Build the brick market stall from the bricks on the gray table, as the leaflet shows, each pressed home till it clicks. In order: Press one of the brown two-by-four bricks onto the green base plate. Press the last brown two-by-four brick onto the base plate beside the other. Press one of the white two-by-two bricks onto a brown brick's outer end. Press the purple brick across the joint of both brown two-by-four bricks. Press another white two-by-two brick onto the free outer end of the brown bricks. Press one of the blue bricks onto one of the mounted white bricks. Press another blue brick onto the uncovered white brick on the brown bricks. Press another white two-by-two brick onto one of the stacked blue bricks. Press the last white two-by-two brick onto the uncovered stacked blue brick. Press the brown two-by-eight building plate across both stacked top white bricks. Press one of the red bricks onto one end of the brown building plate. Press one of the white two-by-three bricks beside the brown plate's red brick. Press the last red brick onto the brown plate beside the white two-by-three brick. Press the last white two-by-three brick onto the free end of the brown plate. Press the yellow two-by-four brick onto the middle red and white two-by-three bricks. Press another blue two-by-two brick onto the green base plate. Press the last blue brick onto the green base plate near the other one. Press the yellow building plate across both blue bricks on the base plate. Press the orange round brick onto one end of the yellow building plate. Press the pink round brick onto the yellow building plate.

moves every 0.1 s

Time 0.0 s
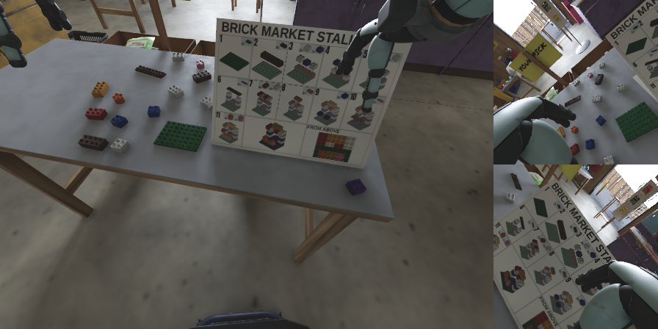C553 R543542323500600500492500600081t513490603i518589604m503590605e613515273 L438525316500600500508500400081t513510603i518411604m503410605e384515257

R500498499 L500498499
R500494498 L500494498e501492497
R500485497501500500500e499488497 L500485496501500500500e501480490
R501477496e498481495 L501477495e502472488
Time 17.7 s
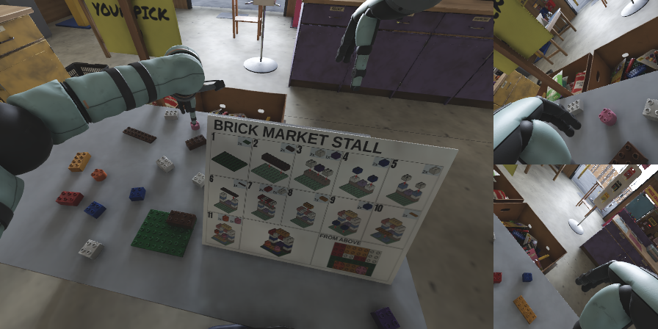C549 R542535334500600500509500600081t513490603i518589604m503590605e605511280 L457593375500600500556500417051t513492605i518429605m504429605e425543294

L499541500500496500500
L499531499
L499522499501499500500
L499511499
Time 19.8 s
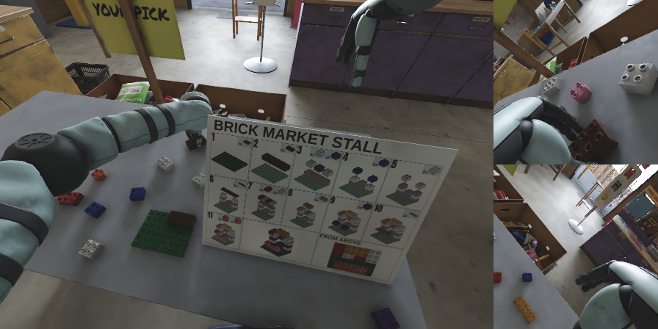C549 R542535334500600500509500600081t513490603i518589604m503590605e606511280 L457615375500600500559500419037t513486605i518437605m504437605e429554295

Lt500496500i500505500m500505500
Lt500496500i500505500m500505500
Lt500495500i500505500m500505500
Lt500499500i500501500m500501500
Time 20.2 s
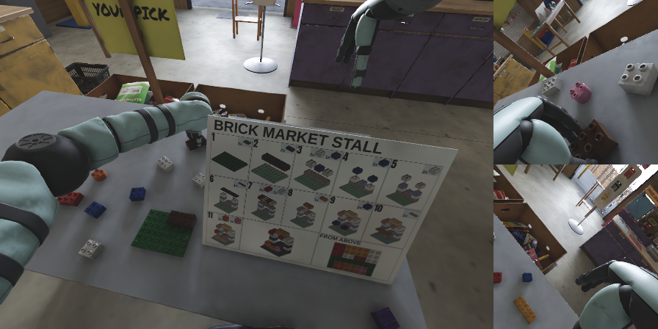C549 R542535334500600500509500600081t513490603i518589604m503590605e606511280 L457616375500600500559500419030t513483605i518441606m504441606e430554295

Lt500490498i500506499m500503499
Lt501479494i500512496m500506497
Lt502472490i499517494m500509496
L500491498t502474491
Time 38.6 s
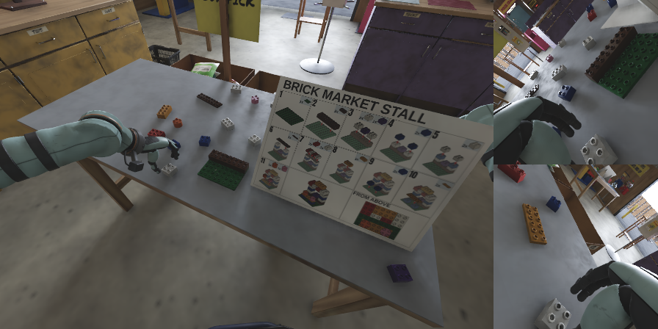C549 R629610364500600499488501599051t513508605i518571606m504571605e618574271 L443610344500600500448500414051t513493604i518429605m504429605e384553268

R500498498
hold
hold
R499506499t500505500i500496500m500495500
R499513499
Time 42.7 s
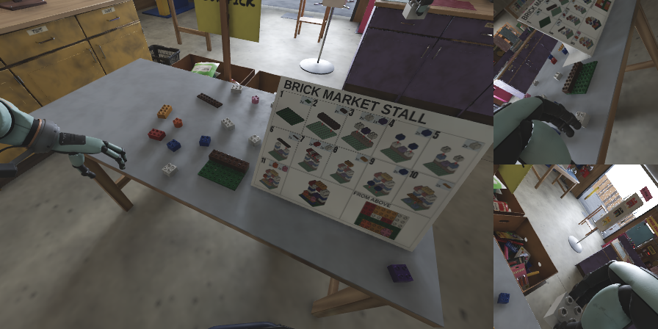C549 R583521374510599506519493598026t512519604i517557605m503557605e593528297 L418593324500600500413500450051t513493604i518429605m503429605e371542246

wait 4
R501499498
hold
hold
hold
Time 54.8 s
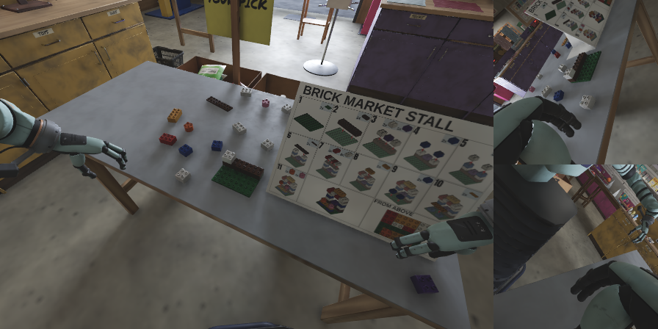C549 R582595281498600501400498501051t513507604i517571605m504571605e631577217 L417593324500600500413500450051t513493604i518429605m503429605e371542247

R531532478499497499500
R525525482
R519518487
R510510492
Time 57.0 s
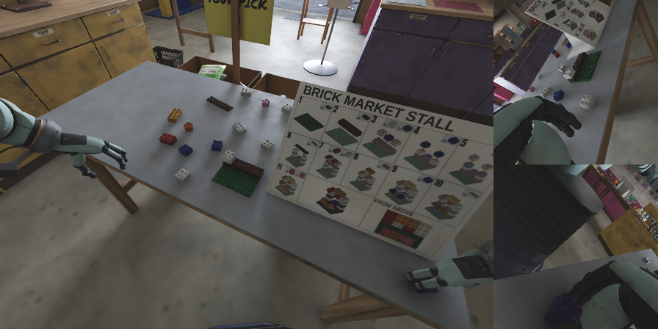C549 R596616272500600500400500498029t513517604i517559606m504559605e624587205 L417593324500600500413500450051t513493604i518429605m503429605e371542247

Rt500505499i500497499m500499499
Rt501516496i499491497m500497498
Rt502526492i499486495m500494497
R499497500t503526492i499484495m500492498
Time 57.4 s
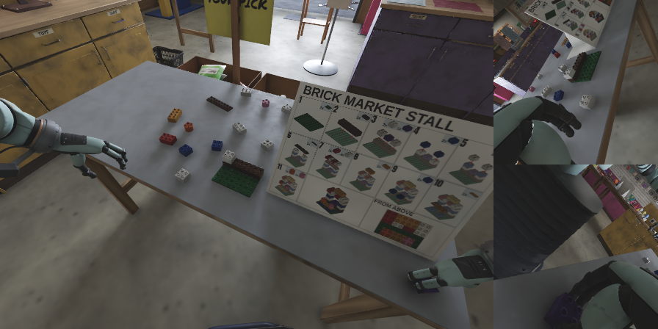C549 R596616272500600500400500498027t512519604i517558605m504559605e623587205 L417593324500600500413500450051t513493604i518429605m503429605e371542247

R494487506t503526492i500483495m500491498
R487476514500501500500
R480467523500503500500t503526491m500491497
R474462529500505500500e514487541
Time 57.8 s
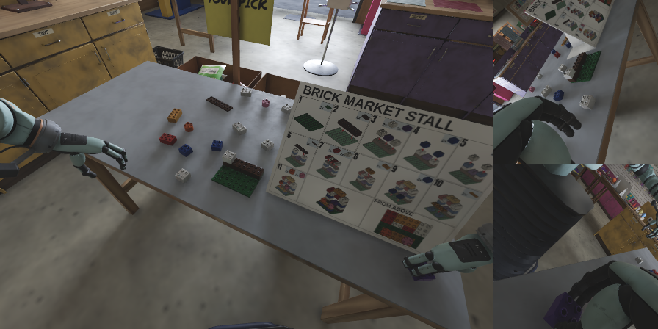C549 R590607278500600500400500500026t512519604i518557605m503558605e628582213 L417593325500600500413500450051t513493604i518429605m503429605e371542247

R468463531501510500500e511486543
R463466532501515501500e508486543
R459471532500521501500e504489543
R456476531500526501500e500488543
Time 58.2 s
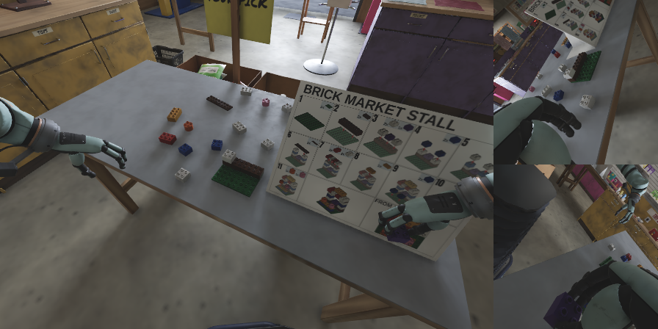C549 R577593290501600499401501517026t513520604i518558605m503558605e632574232 L417593324500600500413500450051t513493604i518429605m503429605e371542246

R454478529501528503500e499484541
R453478526501529504500e497479544
R454473524501527504500e493473549
R455467524501525505500e487469553
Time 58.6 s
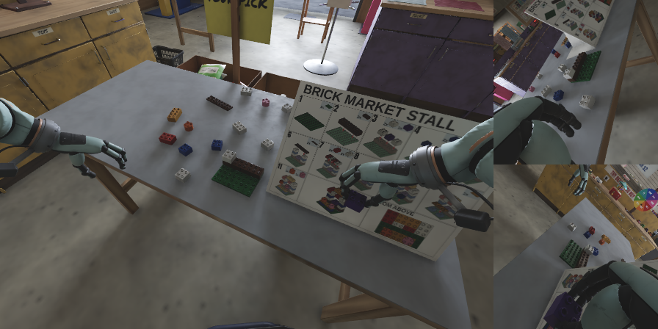C549 R556584303498600498417500556026t513520604i519558605m503558605e631563253 L417593324500600500413500450051t513493604i518429605m503429605e371542246

R456464524502524506500e480473555
R457464524502524506500e473478557
R457468526502526506500e465482557
R457474527503528506500e457484555
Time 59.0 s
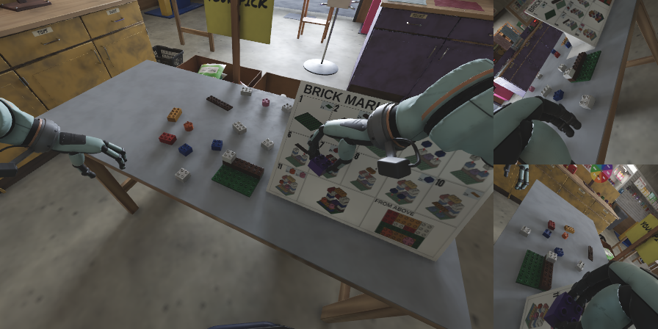C549 R537570314492600500444495582026t513520604i519558605m503558605e619551278 L417593324500600500413500450051t513493604i518429605m503429605e371542246

R460486525503528506500
R464498524503529505500
R467508524504530503500
R469517523504529502500
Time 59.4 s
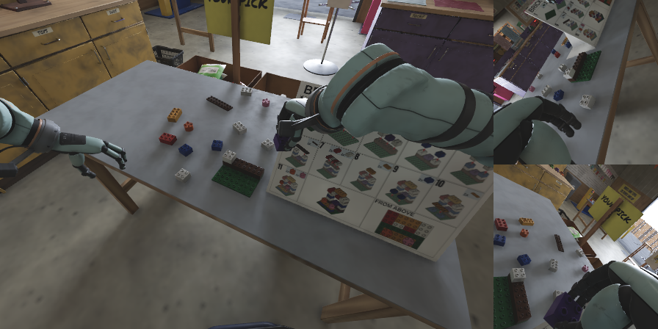C549 R518567327487599509491489599026t513520604i519558605m503558605e599545296 L417593324500600500413500450051t513493604i518429605m503429605e371542246

R471527523504529502500
R472536524504529502500e448512521
R474543524503525502500
R478548523503520501500
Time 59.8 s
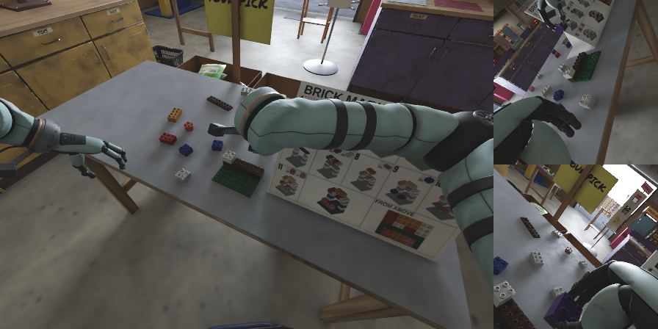C549 R507580337490598517528486595026t513520604i519558605m503558605e577549304 L418593324500600500413500450051t513493604i518429605m503429605e372542246

R484547519502515500500
R489542515502509500500
R493533510502505501500
R495524506
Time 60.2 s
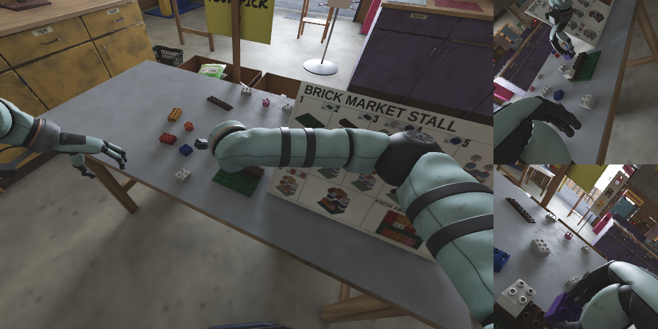C549 R500601346493598521547485587026t513520604i519558605m503558605e566559305 L418593324500600500413500450051t513493604i518429605m503429605e372542246

R498513503
hold
Rt504526491i498482494
hold
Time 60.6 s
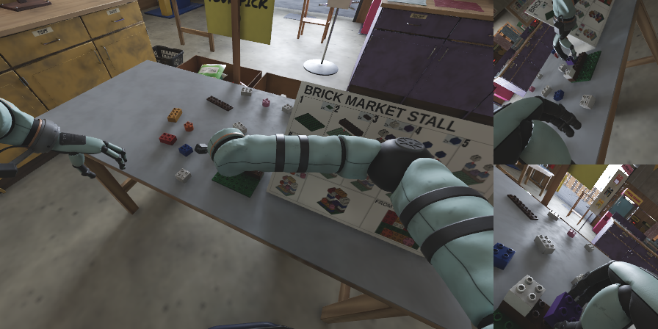C549 R499605347493597521547484587026t513520604i518558605m503558605e565561304 L418593324500600500413500450051t513493604i518429605m503429605e372542246

hold
hold
hold
hold
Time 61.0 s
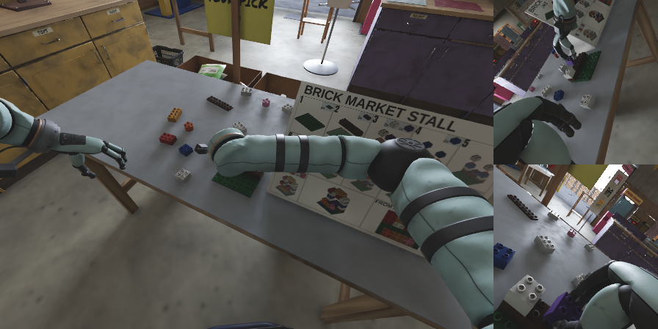C549 R499605347493597522547484587026t514519604i516558605m503558605e565561304 L418593324500600500413500450051t513493604i518429605m503429605e372542246

R502498498
hold
hold
Rt501526491i500483494m501491497
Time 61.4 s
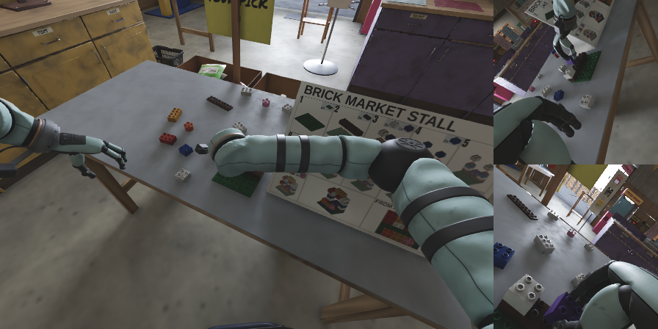C549 R499605347493597522547484587026t514519604i516558605m503558605e565561304 L418593324500600500413500450051t513493604i518429605m503429605e372542246

R500499499500499500500
R500499498500497500500
R501499497499496500500
R501499497499495500500
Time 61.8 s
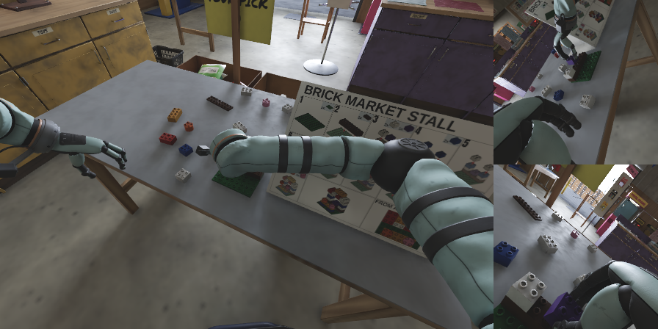C549 R499605346492598520543485589026t514519604i516558605m503558605e566562304 L418593324500600500413500450051t513493604i518429605m503429605e372542246

R500500498499496500500
R500502498
R501502498
R501501499t500526491m501492497
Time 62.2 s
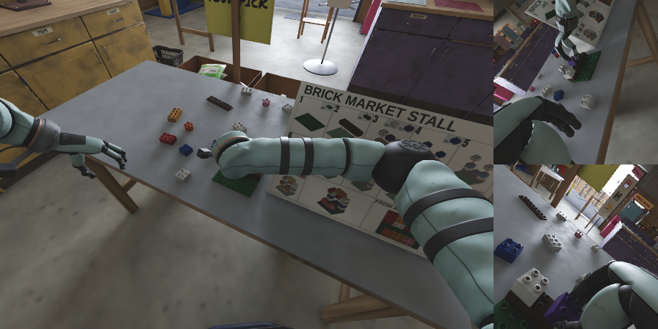C549 R499607346491598519541486590026t514519604i516558605m503558605e567562304 L418593324500600500413500450051t513493604i518429605m503429605e372542246

R501500500
R501500501
R500499501
R500498501
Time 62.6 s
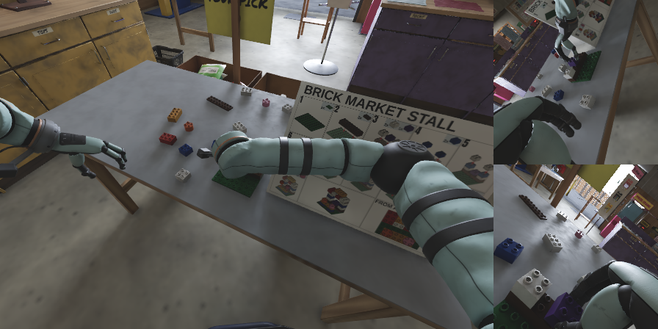C549 R499607347492598519541486590026t512520604i516558605m504558605e567563304 L418593324500600500413500450051t513493604i518429605m503429605e372542246

R500498502497499499500
R499499503492499498500
R499499503488499497500
R500499503487499496500
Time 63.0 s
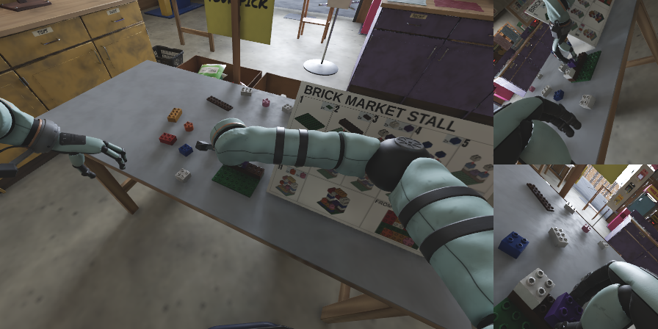C549 R498608348496600506539497592026t512520604i516558605m504558605e564561305 L418593324500600500413500450051t513493604i518429605m503429605e372542246

R500501502490500497500
R501503501495500499500
R501505499
R501508499500500500500
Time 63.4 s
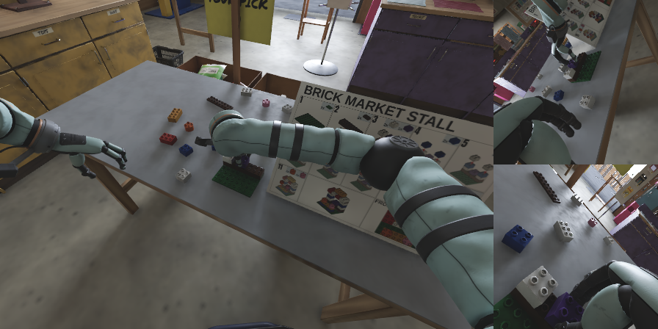C549 R498609349498600499539502592026t512519604i516557605m504558605e562561305 L418593324500600500413501450051t513493604i518429605m503429605e372542246

R501509499
Rt504526491m500492498
hold
hold
hold
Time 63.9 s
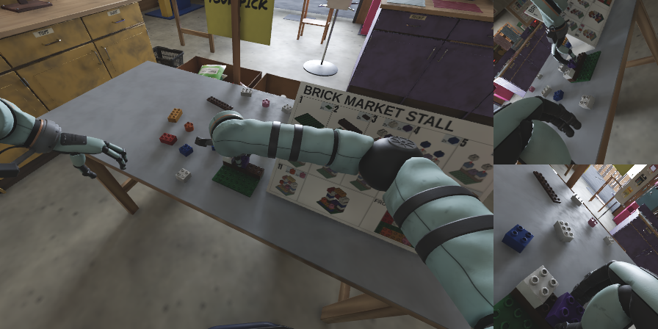C549 R498609350498600499539502592026t512519604i516557604m504558604e561561306 L418593325500600500413500450051t513493604i518429605m503429605e372542247

R501502499
R501496499500500500500
R501494499
R501493498501500500500
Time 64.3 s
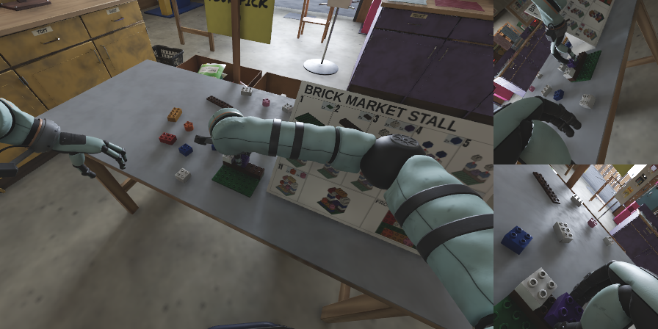C549 R498607349498600499539502592026t512519604i516557605m504558605e562560304 L418593324500600500413500450051t513493604i518429605m503429605e372542246

R502493496505502502500
R503495494509503503500
R503497494509504503500
R503498495509504504500
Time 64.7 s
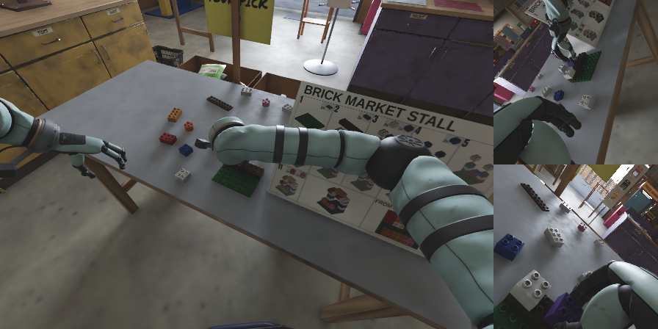C549 R498606348494599509543494590026t513519604i516557605m504558605e564560305 L418593324500600500413500450051t513493604i518429605m503429605e372542246

R502498496509503504500
R502498496508503503500
R502498497505502502500
hold
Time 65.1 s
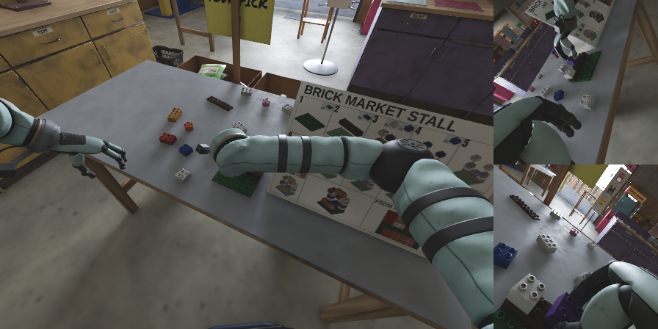C549 R499606347490597521547486587026t513519604i516557605m504558605e566562304 L418593324500600500413500450051t513493604i518429605m503429605e372542246

hold
R502501498500498499500t502526491i501483495
R502504498501497499500
R501503499
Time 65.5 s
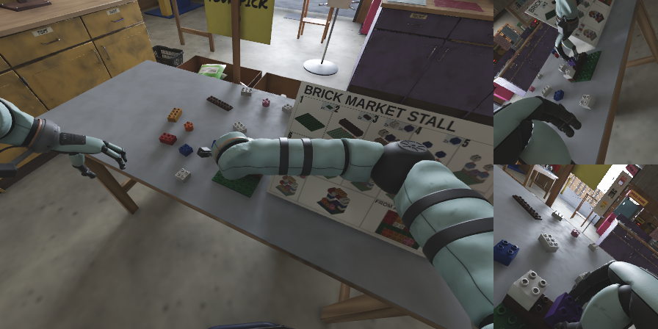C549 R499607347490597521545485588026t512519604i518557605m504558605e567563304 L418593324500600500413500450051t513493604i518429605m503429605e372542246

R501501499
R501500500
R500499501
R500499501
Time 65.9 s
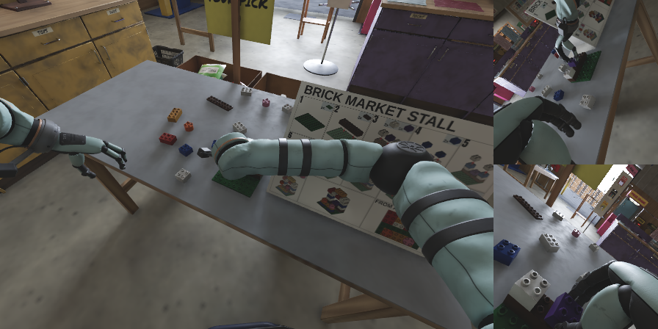C549 R499608347490597521544485588026t512519604i518557605m504558605e567563304 L418593324500600500413500450051t513493604i518429605m503429605e372542246

R500499501499500500500
R500499502494499499500
R500499503489499497500
R499499504487499496500
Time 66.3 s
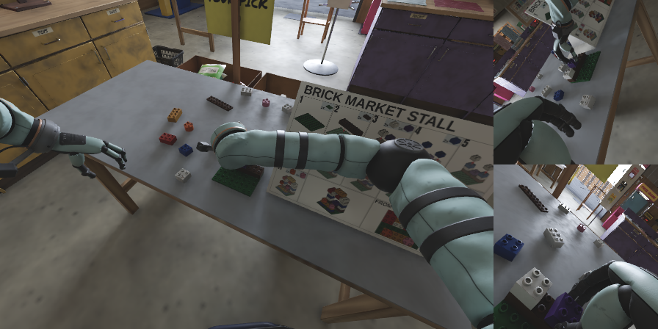C549 R499608348493599512543492590026t512519604i518557605m504558605e565562304 L418593324500600500413500450051t513493604i518429605m503429605e371542246

R499500503487499496500
R500502501
R501505500498500500500
R501507499
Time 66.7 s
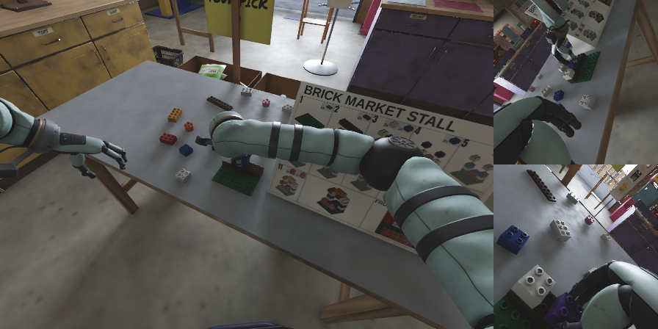C549 R498609350496600500543501590026t512519604i518557605m504558605e562561305 L418593324500600500413500450051t513493604i518429605m503429605e372542246

R501509499500500500500
hold
R501507499
hold
hold
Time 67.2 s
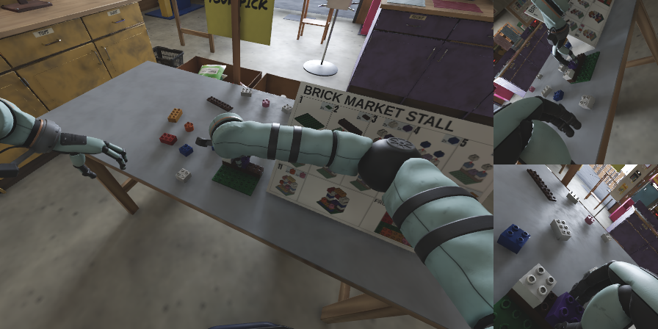C549 R498610350497600501543501590026t512519604i518557605m504558605e561562305 L418593324500600500413500450051t513493604i518429605m503429605e372542247

R501502499t501514497i500492498m500496499 L514498505500495500500
R501497499t500501500i500500501m500500501 L528499511500489500500
R501497499t500499500i500501500m500501500 L541499516500484500500
Rt500499500i500501500m500501500 L550499519500480500500
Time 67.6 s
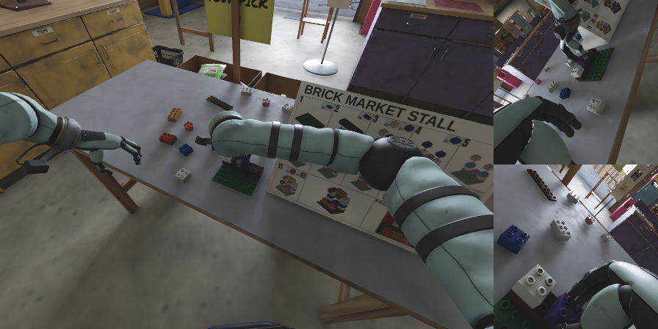C549 R498609349497600500543501590029t512517604i518558606m504559606e562561305 L426593328500600500420500440051t513493604i518429605m503429605e374543252

R501497498t500499499i500502499m500502499 L554504520501479500500
R501494498t500498500i500503500m500503500 L553511519501480500500
R501483496t501492500i500508500m500508500 L544520515501484500500
R501470493500499500500t501491500i500511500m500510500 L531528511501488500500
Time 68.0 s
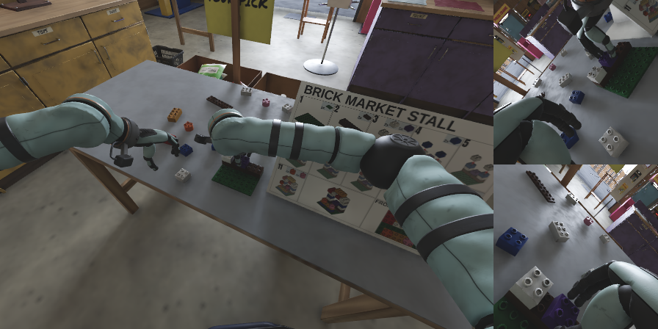C549 R498606349496600500543501590036t512514604i518563605m504563605e562559305 L449599337500600499443500418051t513493604i518429605m503429605e383547267

R504457488500496500500t501493500 L517528505501493500500
R510448484500493499500 L507523501
R518446481500489499500 L503512499
R525447479499485499500m499501500
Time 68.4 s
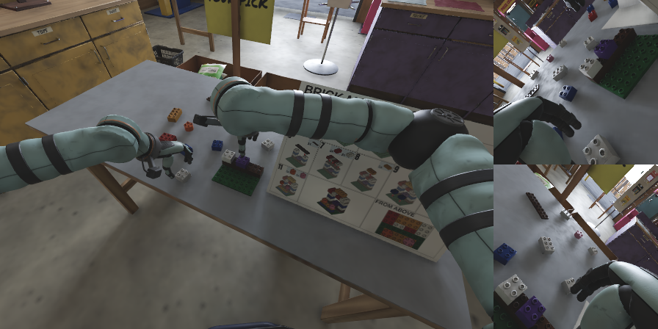C549 R501588343497600501535500594051t513507604i518571605m504571605e570547305 L454609339500600500448500414051t513493604i518429605m503429605e387554271

R531449480499482499500 L501499499
R534451482499480499500
R537452485499479499500
R538452489499478499500
